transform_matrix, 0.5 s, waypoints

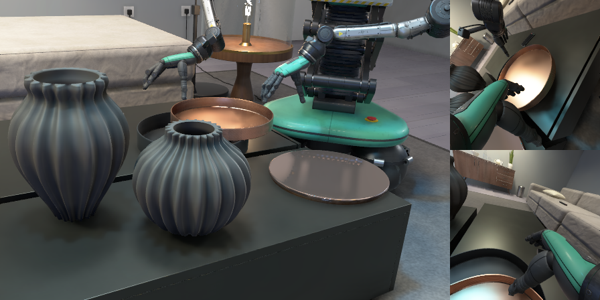R 507 -485 407, 44 -11 -89, 28 -93 25, 96, tips 15 -12 123, 21 105 124, 4 106 125, -12 107 122, -27 101 104. L 388 -147 391, 8 3 -100, -32 95 0, 96, tips 15 13 123, 21 -105 124, 4 -107 125, -12 -107 122, -28 -101 104. Camera 1879 27 810, -90 -21 -37, -25 97 5
right matrix: 0.852 0.280 0.441 0.507 0.360 -0.927 -0.108 -0.485 0.379 0.251 -0.891 0.407; gripper: 0.096; thumb: 0.015 -0.012 0.123; index: 0.021 0.105 0.124; middle: 0.004 0.106 0.125; ring: -0.012 0.107 0.122; little: -0.027 0.101 0.104
left matrix: -0.944 -0.319 0.083 0.388 -0.318 0.948 0.027 -0.147 -0.087 -0.001 -0.996 0.391; gripper: 0.096; thumb: 0.015 0.013 0.123; index: 0.021 -0.105 0.124; middle: 0.004 -0.107 0.125; ring: -0.012 -0.107 0.122; little: -0.028 -0.101 0.104

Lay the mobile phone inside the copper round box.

right matrix: 0.910 0.351 0.220 0.464 0.370 -0.928 -0.051 -0.593 0.186 0.128 -0.974 0.388; thumb: 0.015 -0.011 0.123; index: 0.021 0.106 0.124; ring: -0.012 0.107 0.121; little: -0.028 0.104 0.102
left matrix: -0.638 -0.765 -0.086 0.420 -0.770 0.634 0.078 -0.040 -0.005 0.116 -0.993 0.390; thumb: 0.015 0.012 0.123; little: -0.028 -0.104 0.103
